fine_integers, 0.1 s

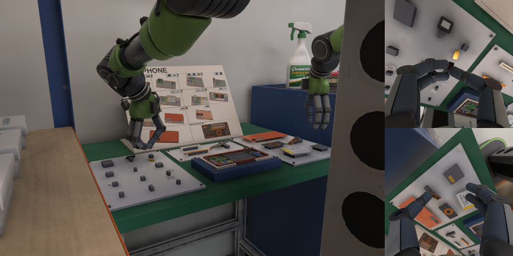R 298 -291 87, 0 0 -100, -87 50 0, 65, tips 0 -42 146, 12 40 147, -12 40 147. L 425 204 45, 2 -4 -100, 39 -92 5, 0, tips 0 9 129, 12 -9 132, -12 -6 129. Base. Camera -282 428 271, 87 -44 -23, -46 -89 -2
29824,-29113,8665,-15693,27208,-11,6493,0,-4179,14555,1151,4029,14674,-1152,4019,14673,42519,20353,4510,30336,6243,250,0,0,891,12941,1151,-858,13174,-1151,-568,12938,0,0,0

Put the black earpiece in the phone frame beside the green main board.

29809,-29121,8668,-15689,27199,-12,6530,0,-4208,14556,1152,4009,14669,-1151,4044,14638,38378,15680,5473,30339,5764,184,0,0,670,12779,1151,-409,12959,-1152,-640,12950,0,-4,1
